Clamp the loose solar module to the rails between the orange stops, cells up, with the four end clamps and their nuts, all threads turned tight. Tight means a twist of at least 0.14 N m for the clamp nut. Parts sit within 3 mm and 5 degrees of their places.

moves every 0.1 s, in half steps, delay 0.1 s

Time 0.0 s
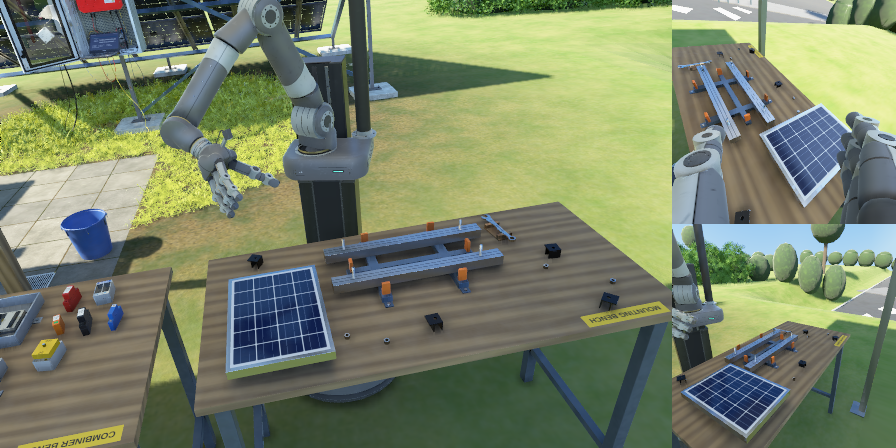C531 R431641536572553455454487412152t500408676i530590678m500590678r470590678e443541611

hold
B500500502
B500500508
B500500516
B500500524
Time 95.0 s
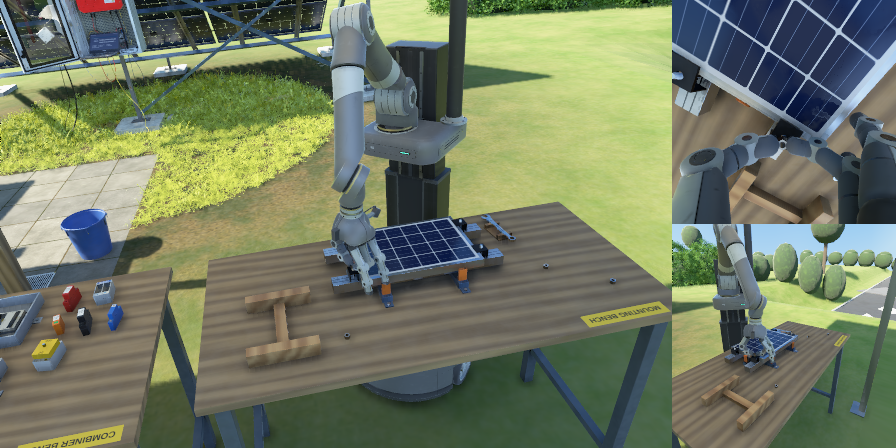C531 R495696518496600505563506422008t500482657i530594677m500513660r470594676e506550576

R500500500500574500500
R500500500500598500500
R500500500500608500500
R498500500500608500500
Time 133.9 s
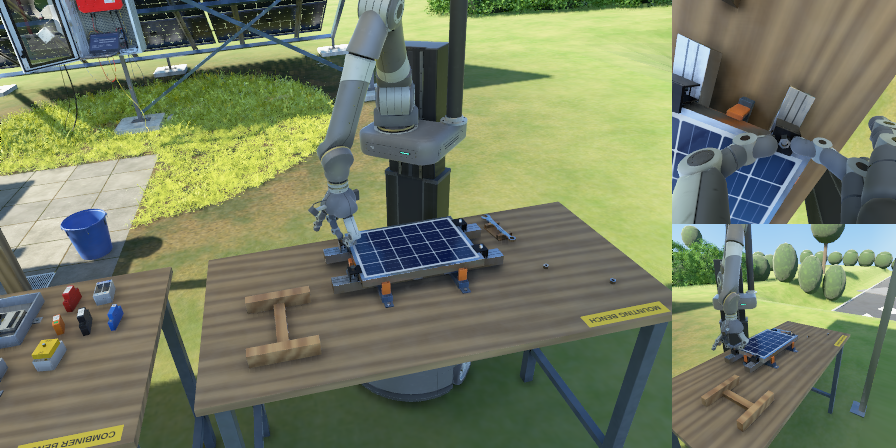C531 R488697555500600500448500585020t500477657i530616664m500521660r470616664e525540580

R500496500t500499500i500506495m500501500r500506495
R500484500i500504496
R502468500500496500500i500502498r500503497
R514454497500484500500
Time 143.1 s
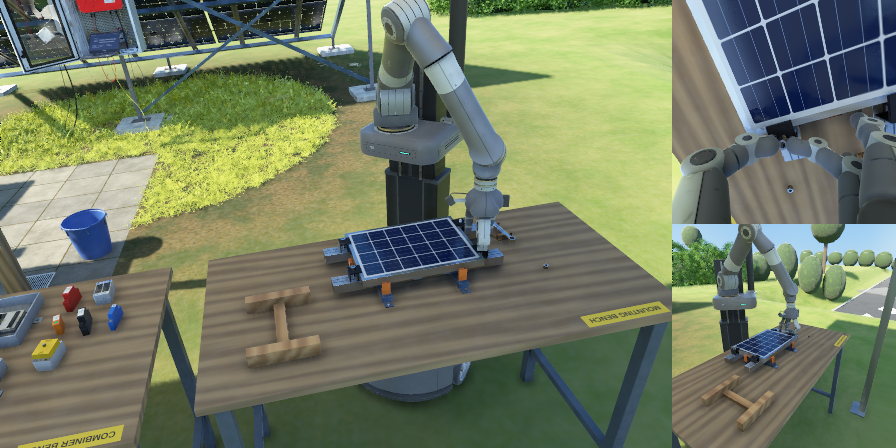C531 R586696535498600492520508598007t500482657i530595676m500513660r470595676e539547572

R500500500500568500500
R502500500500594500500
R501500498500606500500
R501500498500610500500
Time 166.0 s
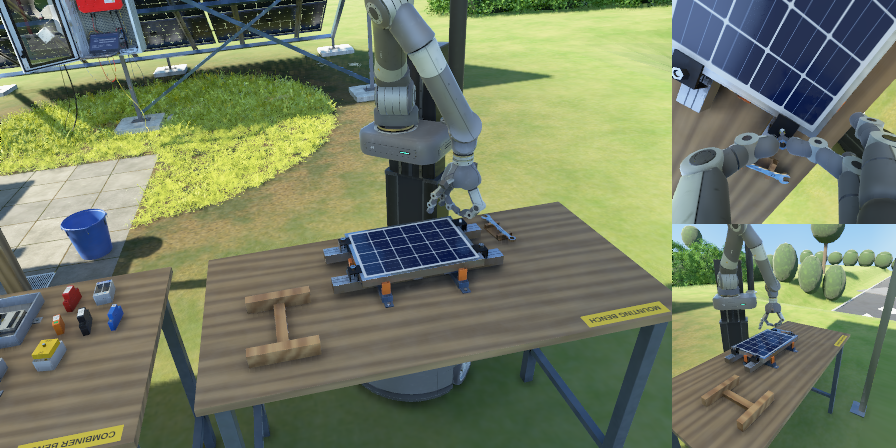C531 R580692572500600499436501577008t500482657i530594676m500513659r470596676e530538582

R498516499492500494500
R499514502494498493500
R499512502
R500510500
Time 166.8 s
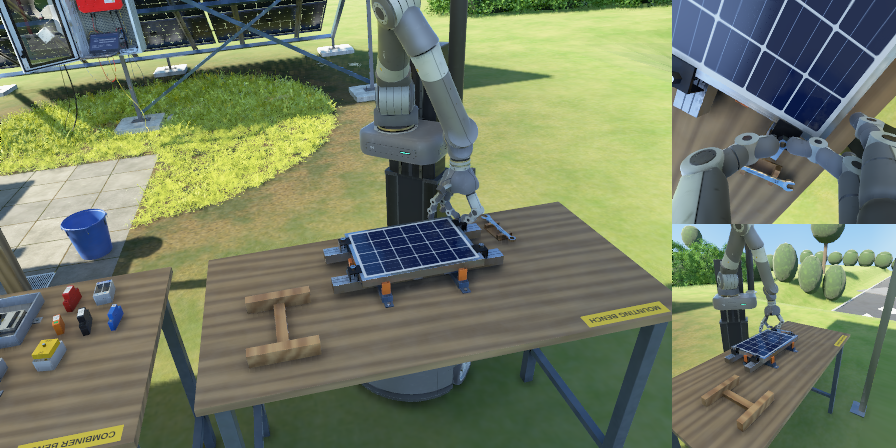C531 R580696572504600495443506582008t500482657i530594676m500513659r470596676e535538581

R500500500500578500500
R500500500500588500500
R500500500500594502500
R502500500500600502500
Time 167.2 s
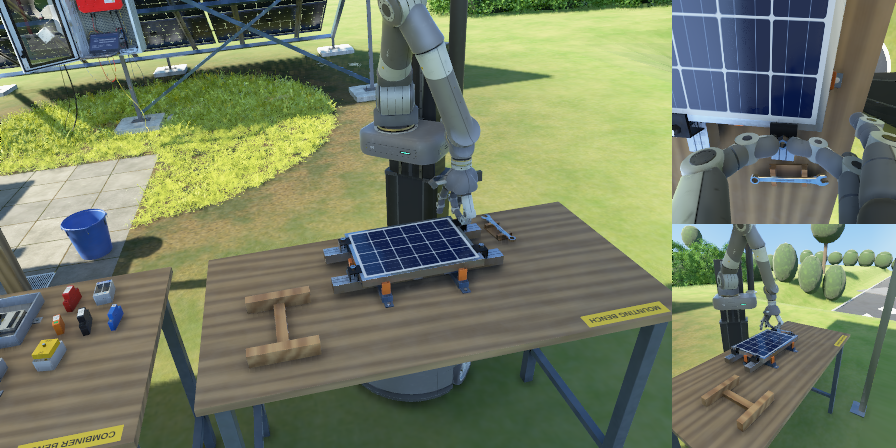C531 R580696572500600494500506600008t500482657i530594676m500513659r470596676e540537582

R502500500500604500500
R500500500500608500500
R500500500500610500500
R502500500500610500500
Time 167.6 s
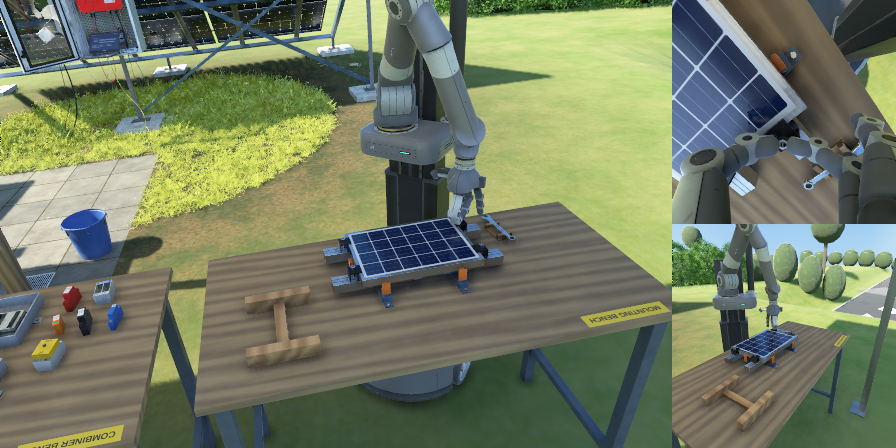C531 R580697572496600496572506569008t500482657i530594676m500513660r470596676e544537583

R502500500500608500500
R500500500500606500500
R500500500500606500500
R500500500500608500500
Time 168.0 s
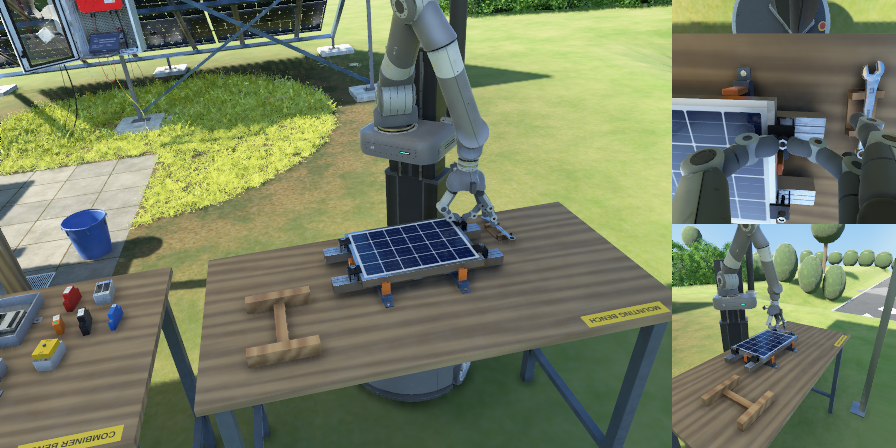C531 R580697571494600500600506504008t500482657i530594676m500513660r470596676e547537583

R500500498500608500500
R500500498500600500500
R500500500500584500500
R500500500500560500500
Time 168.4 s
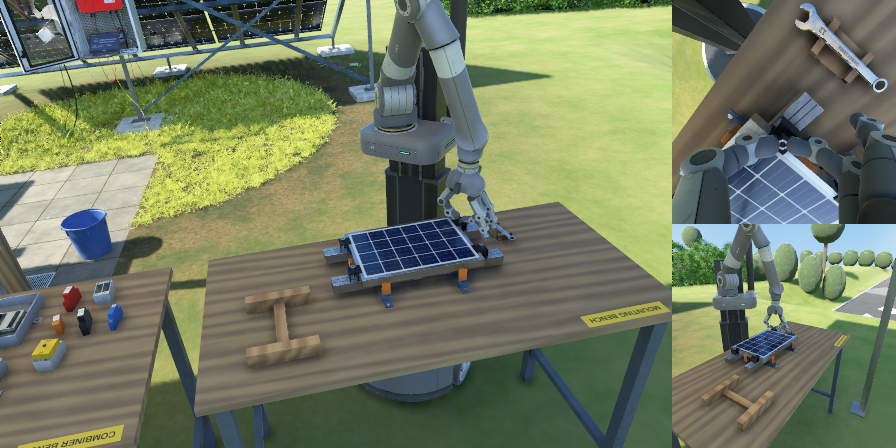C531 R580697571495600504571507430008t500482657i530594676m500513660r470596676e549536584

R500500500500528500500
R502500500
hold
hold
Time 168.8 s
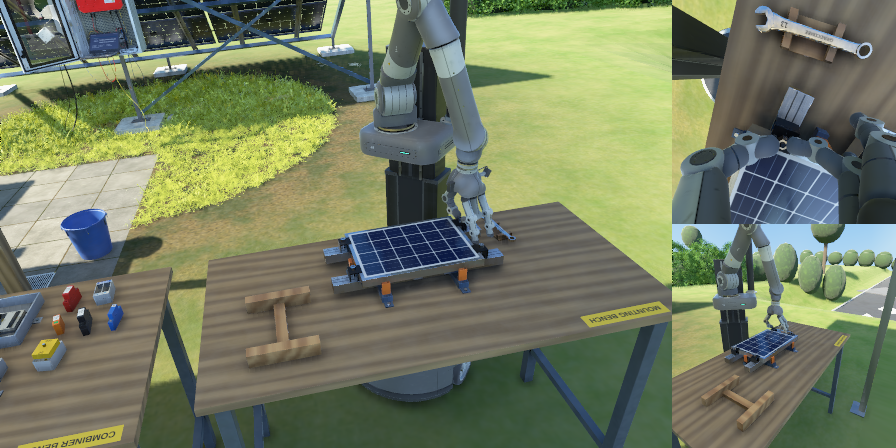C531 R580697571496600506549507413007t500482657i530594676m500513660r470596676e550536585

R500500500498494499500t500502499m500496498
R500500500495488497500t500501500m500499500
R500500502495478495500t500499500m500501500
R499500502494466493500t500497500m500503500
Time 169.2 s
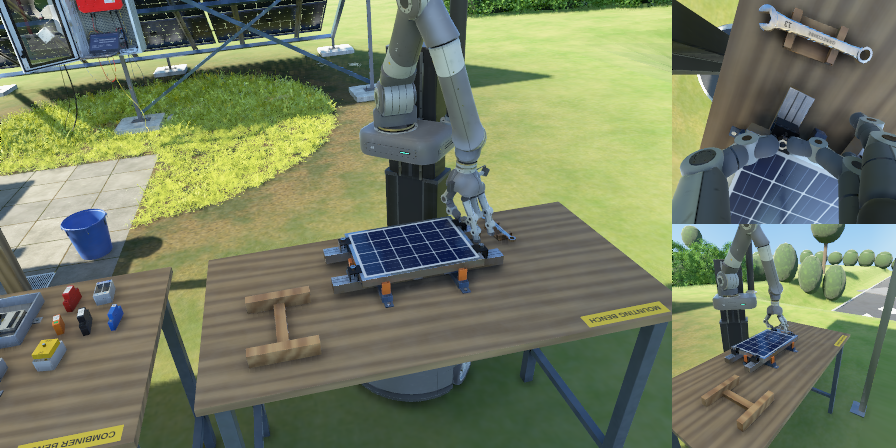C531 R581697571498600503557503418009t500481658i530594676m500514660r470596676e550535586

R498502500495436495500
R498502500498408499500
R500502500500396500500m500501500
R498500500500394500500t500499500
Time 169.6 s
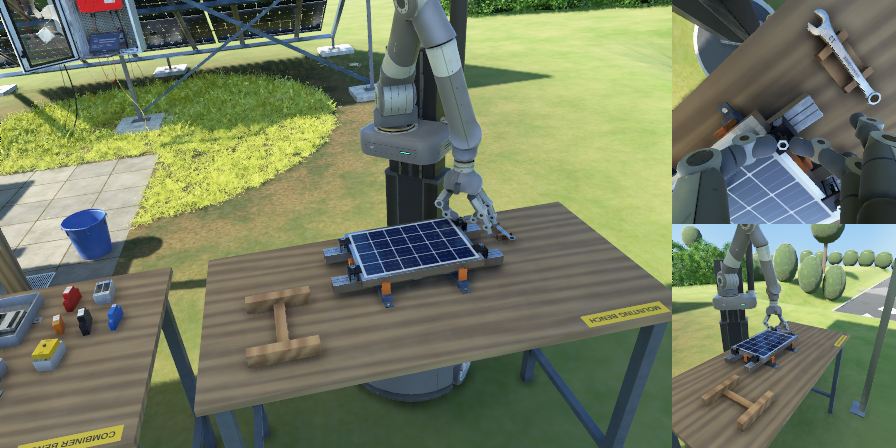C531 R580697571500600500591500458014t500479657i530594676m500516660r470596676e548535586

R498500500500392500500t500501500
R500500500500394500500i500511494m500502500r500511494
R500500500500402500500t500501500
R498500500500414500500i500511494m500501500r500510494
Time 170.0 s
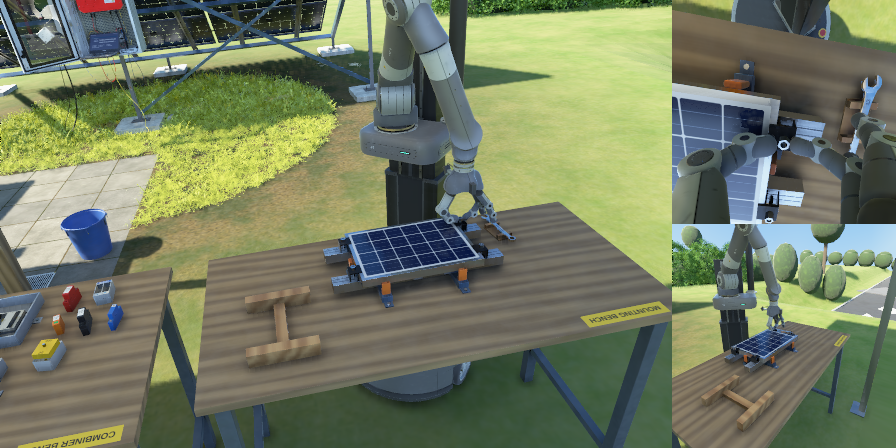C531 R580697571500600500593500537015t500479657i530599674m500517660r470601674e541538582

R491500504500448500500i500514492r500513492
R489500505i500513492r500512492
hold
hold
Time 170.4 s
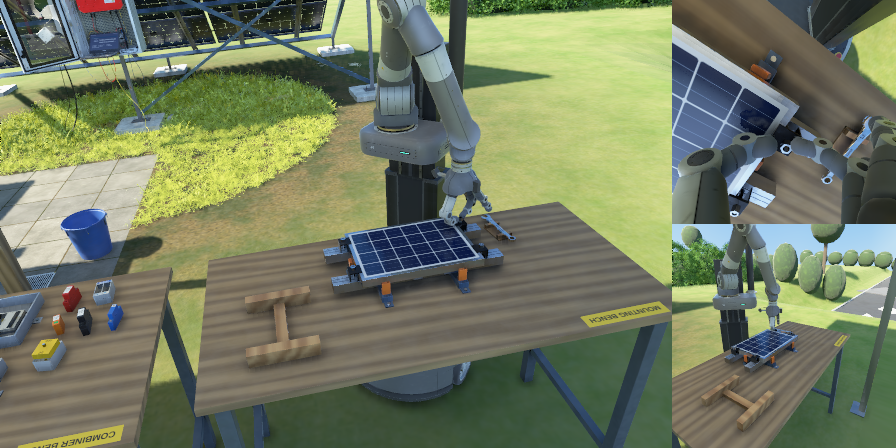C531 R579697572500600500577500564016t500480657i530615664m500519660r470616665e538538581

Rr500505496
Rr500505496
Rr500505496
Rr500502498
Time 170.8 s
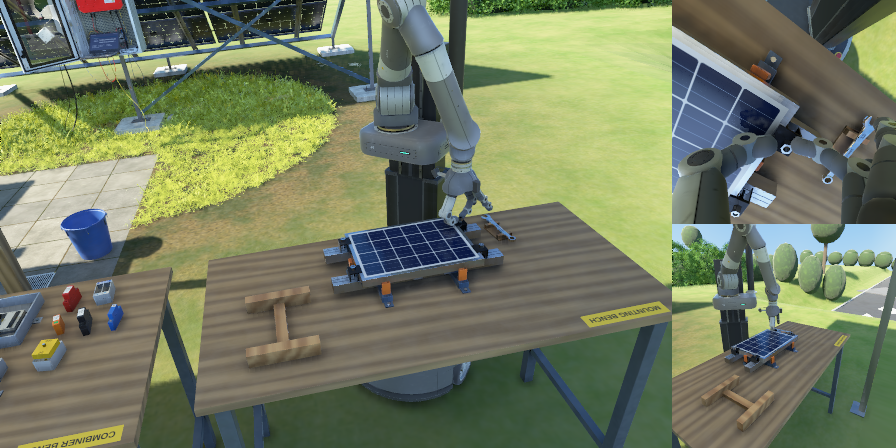C531 R579697572500600500577500564016t500480657i530617663m500519660r470619662e538538581

hold
Rr500499501
Rr500498501
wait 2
R506496499500484500500t500496500i500503497m500503499r500503498
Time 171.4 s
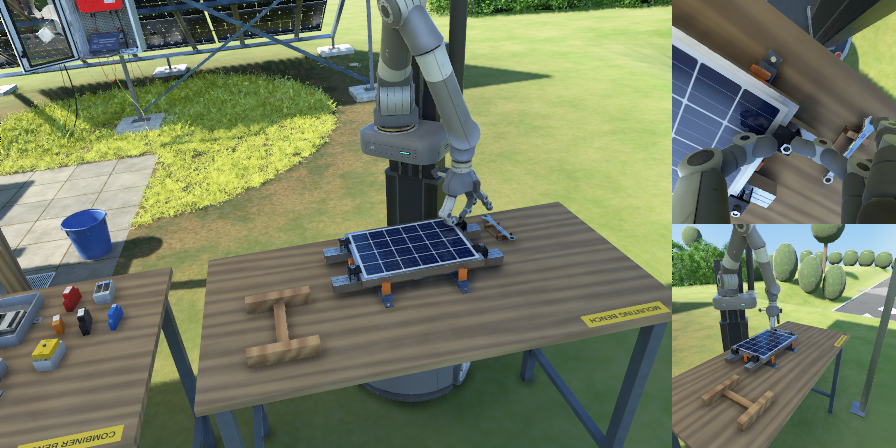C531 R579697572500600500577500564016t500480657i530617663m500519660r470617663e538538581

R512494497500462500500i500506496m500504499r500505496
R508496498500434500500t500497501i500506495r500506496
R502500500500410500500t500505501i500506495m500496501r500505496
R500500500500402500500m500496501
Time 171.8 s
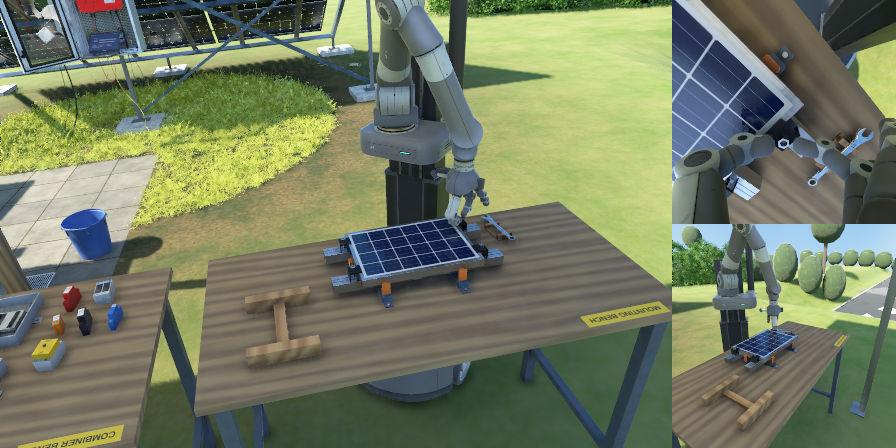C531 R580696571500600500556500583022t500477657i530622659m500522659r470621660e536539580

R500500500500402500500t500506500
R500500500500402500500t500504500m500495500
R500500500500404500500t500499500m500495500
R498500500500414500500m500498500
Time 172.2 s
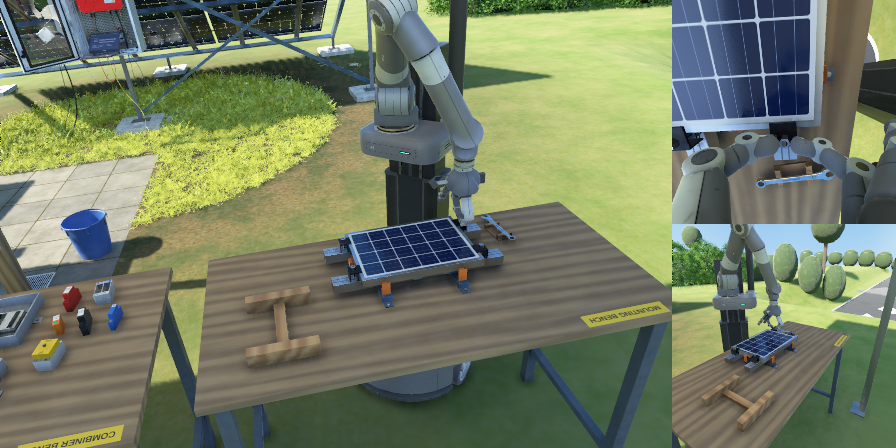C531 R580696571500600500484500599012t500482658i530625657m500518660r470625657e531542577

R500500500500430500500t500500499i500499501m500498498r500499501
R500500500500470500500t500502498i500495505m500496497r500496503
R500500500500514500500t500504497i500493506m500493496r500493506
R500500500500556500500i500493506r500493506e533482519
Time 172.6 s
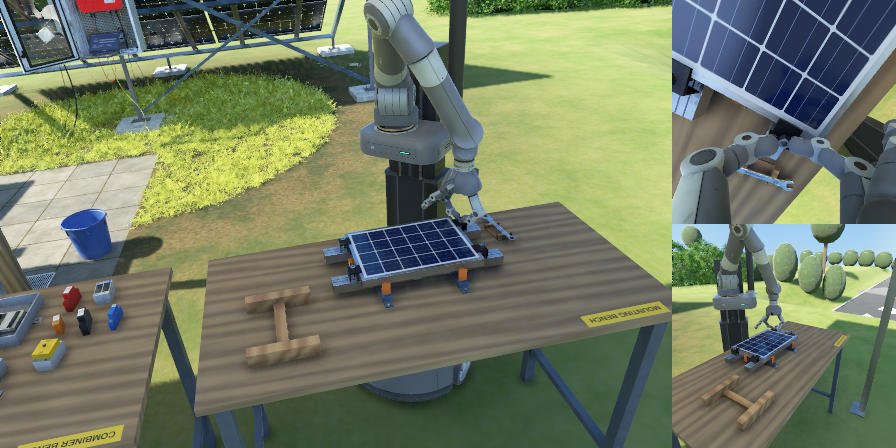C531 R580696571500600500440500580011t500482658i530624658m500516660r470624658e529543576

R500500500500588500500t500504499i500492506m500493497r500492506e559470531
R502498500498602500500t500504499i500492506r500492506
R501500498500604500500i500492506r500492506
R500500500500606500500i500492505m500493497r500492505
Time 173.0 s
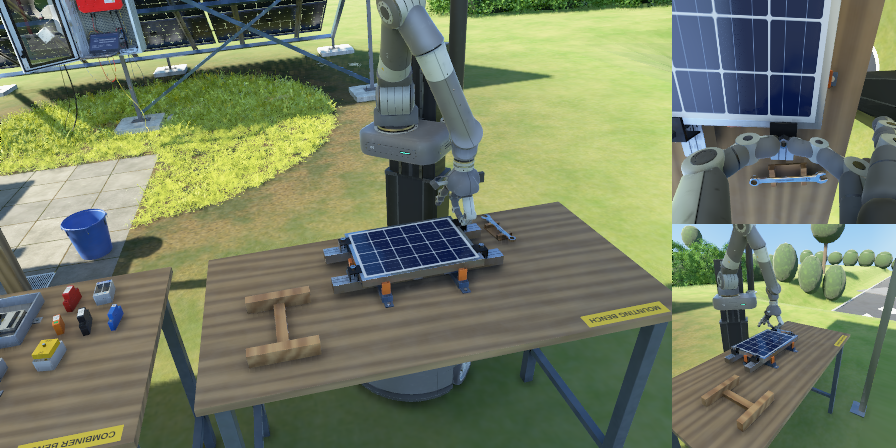C531 R580696572500600500503500600007t500483657i530613666m500514659r470613666e539538582

R500500500500608500500i500492505r500492505
R500500500500608500500i500492505r500493504
R500502500500608500500t500504499i500492505r500492504
R500502500500608500500
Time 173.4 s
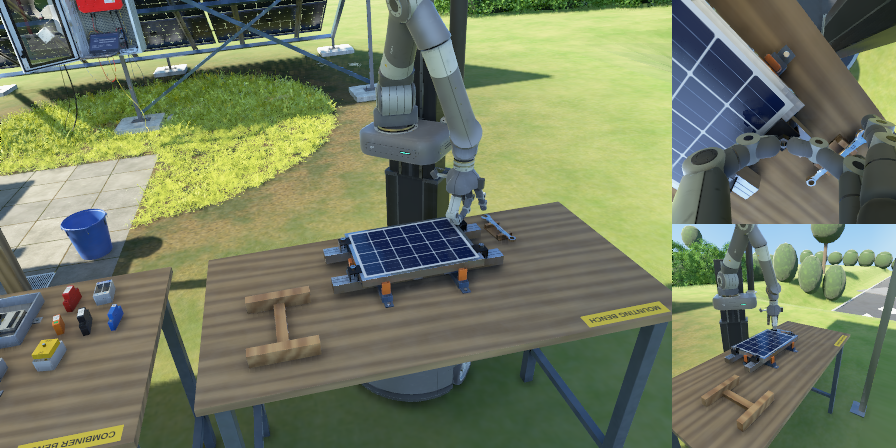C531 R580696571500600500569500573007t500484657i530605671m500514659r470606671e544536585

R500500500500608500500i500497502r500494503
R500502500500608500500r500494503
R500502500500608500500
R500502500500610500500i500501499
